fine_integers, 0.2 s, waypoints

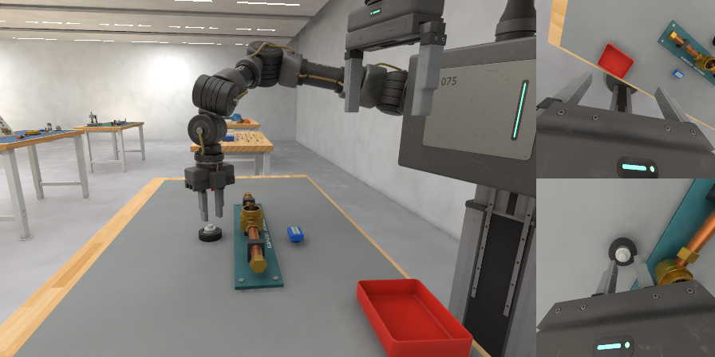R 590 -310 62, 0 0 -100, -96 -29 0, 30. L 451 80 329, 0 0 -100, 0 -100 0, 110. Base. Camera 753 389 331, -40 -88 -24, -91 41 1
58976,-30962,6165,25185,-18756,-26,3017,45120,7954,32912,-31408,-17,26,11000,0,0,0

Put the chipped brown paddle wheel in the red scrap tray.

56182,-30066,8944,26722,-16489,-27,3017,45067,7958,32938,-31408,-20,16,11000,-7,0,8
